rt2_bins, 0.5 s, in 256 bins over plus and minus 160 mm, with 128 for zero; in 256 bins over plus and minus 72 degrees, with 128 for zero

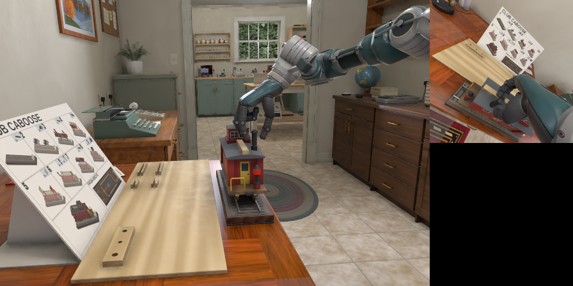R 440 -272 189, 3 -1 -100, 97 -23 4, 25, tips 15 26 125, 23 66 125, 7 67 125, -10 41 65, -22 39 59. Base. Camera 768 464 358, -28 -93 -23, -95 30 -3

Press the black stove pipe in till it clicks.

0 130 129 149 129 132 127 188 128 128 128 128 128 128 128 128 128 128 128 128 128 128 128 128 128 128
